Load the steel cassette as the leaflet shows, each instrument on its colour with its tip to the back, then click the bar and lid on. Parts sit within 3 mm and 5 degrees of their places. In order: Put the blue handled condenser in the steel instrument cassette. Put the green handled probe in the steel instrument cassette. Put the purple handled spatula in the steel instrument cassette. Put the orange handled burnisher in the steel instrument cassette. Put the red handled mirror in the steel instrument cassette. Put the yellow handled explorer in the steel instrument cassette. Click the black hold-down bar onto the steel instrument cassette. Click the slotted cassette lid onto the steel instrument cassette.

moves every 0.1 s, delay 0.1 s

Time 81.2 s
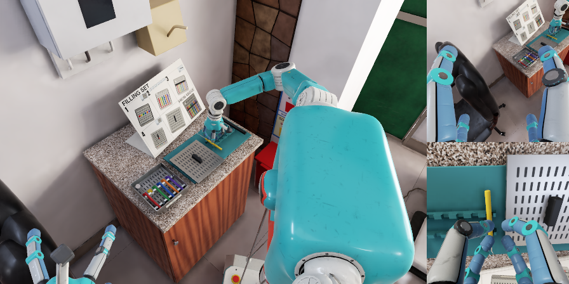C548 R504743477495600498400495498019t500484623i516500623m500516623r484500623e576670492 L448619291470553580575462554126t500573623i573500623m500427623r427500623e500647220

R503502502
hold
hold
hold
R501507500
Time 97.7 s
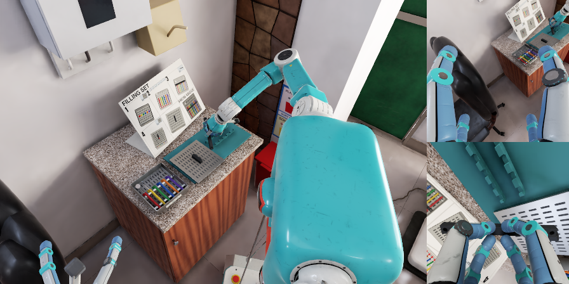C548 R495735474455585529444499417015t500486622i515500622m500514622r486500622e574666495 L448629291470553580575462554126t500573623i573500623m500427623r427500623e502654218

R463498458482519511500
R463499458478519504500
R464500460478519496500
R465501461479519491500
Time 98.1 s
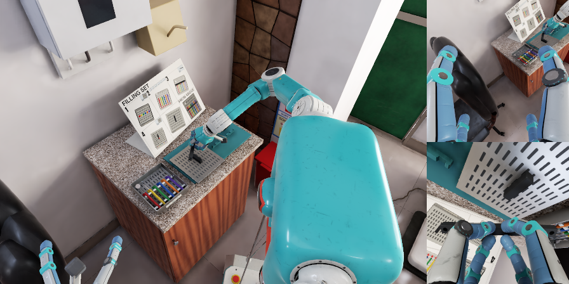C548 R479735456452585519425471441015t500486622i515500622m500514622r487500622e559681488 L448629291470553580575462554126t500573623i573500623m500427623r427500623e502654218

R464502461481519487500e445518471
R464503460483520485500
R463505459487521484500t500509495i483500491m500485491r515500491
R463507458490521483500i484500492m500486492r514500492
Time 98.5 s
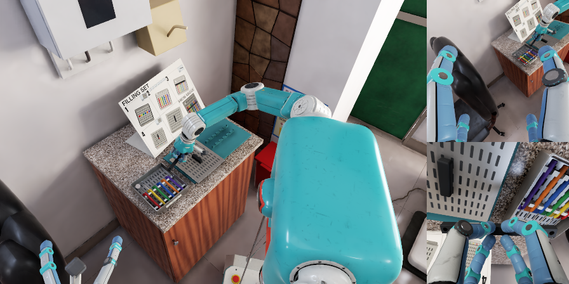C548 R463737439474596505407476474015t500486622i515500622m500514622r487500622e535688473 L448629291470553580575462554126t500573623i573500623m500427623r427500623e502654218

R465511459494517483500i483500491m500484491r515500491
R468514463497513485500t500512493i480500488m500481488r519500488
R476517472499508490500t500513492i478500486m500479486r521500486
R486518483500504495500
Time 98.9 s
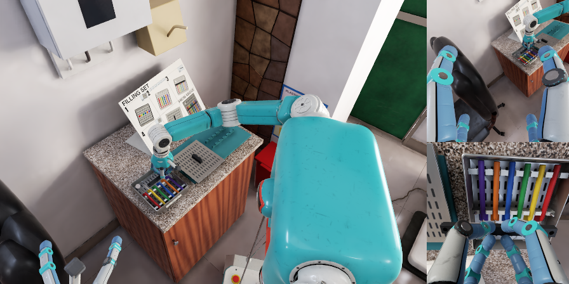C548 R449742422498600500400498498015t500486622i515500623m500514622r486500622e515688450 L448629291470553579575462554126t500573623i573500623m500427623r427500623e502654218

R494512493
Rt500512493i479500488m500481488r519500488
Rt500509496i484500492m500486492r514500492
R501499501i484500491
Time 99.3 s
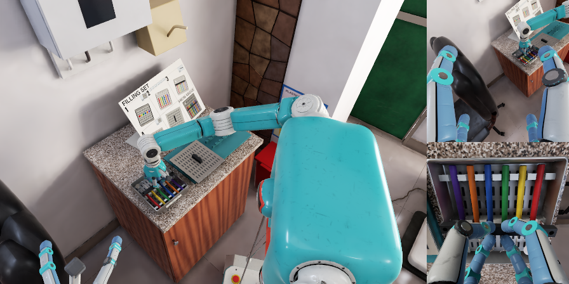C548 R446747419501600500400501500015t500486622i515500623m500514622r486500622e513688445 L448629291470553580575462554126t500573623i573500623m500427623r427500623e502654218

hold
R501499500t500509495
R501499500500499500500
R500500501501498498500
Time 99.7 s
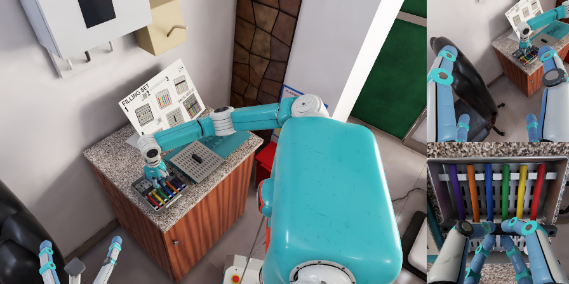C548 R446747419500600500400500500015t500486622i515500623m500514622r486500622e514688446 L448629291470553580575462554126t500573623i573500623m500427623r427500623e502654218

R499502501501497497500
R499504500
R500505500t500508495r514500492
R501505500
